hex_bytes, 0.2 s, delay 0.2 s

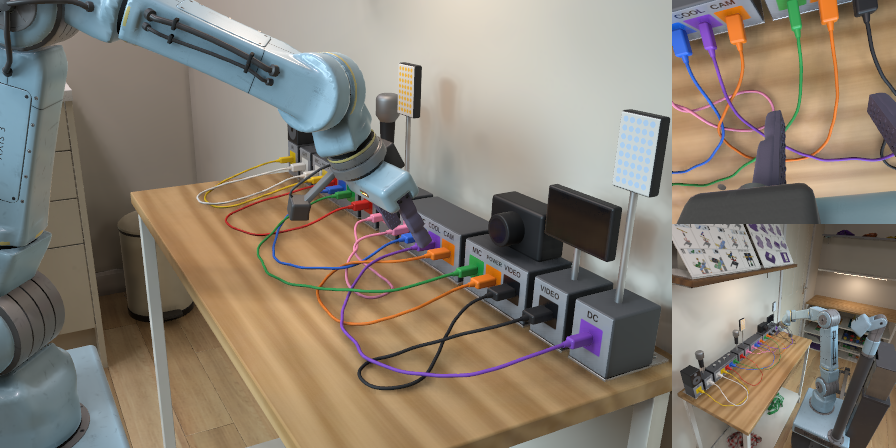R 69 290 816, 46 86 22, 44 0 -90, 60. Base. Camera 1211, 0 34 94, 100 1 0

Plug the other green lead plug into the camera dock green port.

6F37A1697800800800000800800800
